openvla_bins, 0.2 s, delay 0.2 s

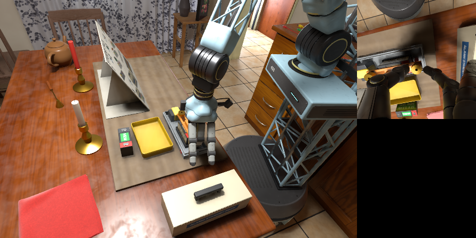R 60 55 748, -7 72 69, 10 69 -72, 34, tips 0 -30 176, 30 122 159, 0 28 178, -30 124 157. Camera 648, 7 -73 -68

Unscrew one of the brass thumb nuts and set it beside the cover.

128 127 127 127 129 129 41 128 130 128 128 127 129 128 124 128 128 128 128
